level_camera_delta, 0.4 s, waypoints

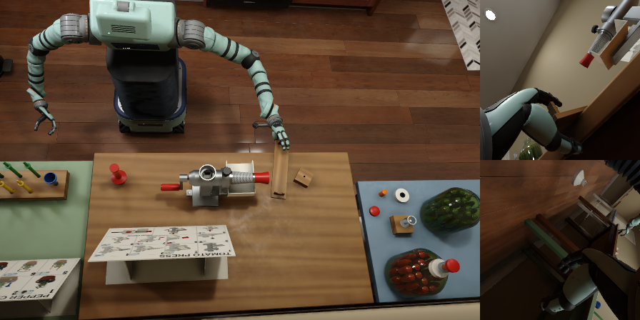R -771 1812 867, -24 16 -96, 97 7 -23, 56, tips 13 5 105, 17 74 105, 4 74 105. L 344 1405 648, 24 32 -92, -11 95 30, 68, tips 12 1 104, 18 -80 106, 3 -80 106. Base. Camera 2173, 11 92 38, 99 -12 0

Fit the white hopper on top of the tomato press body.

R500500500500500500499t500499500i500499500m500500500 L501496507500500500504t500502500i500499500m500498500 B500500500
